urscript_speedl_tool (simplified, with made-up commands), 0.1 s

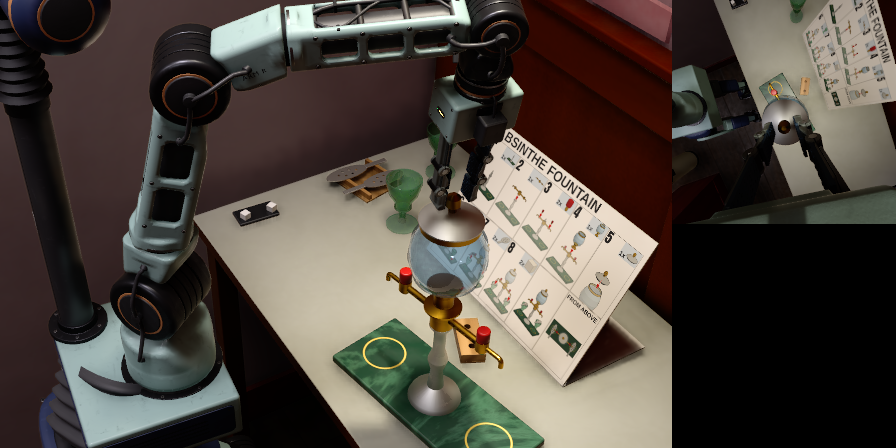R 161 788 1040, -7 98 16, 92 0 40, 35. Base. Camera 1222, 0 63 77, 100 0 0

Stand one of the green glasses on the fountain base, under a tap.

speedl(in_tool([0.048, 0.023, -0.108, -0.03, 0.00, 0.13]), a=5)
rq_move(190)
set_base([0.000, 0.000, 0.00])
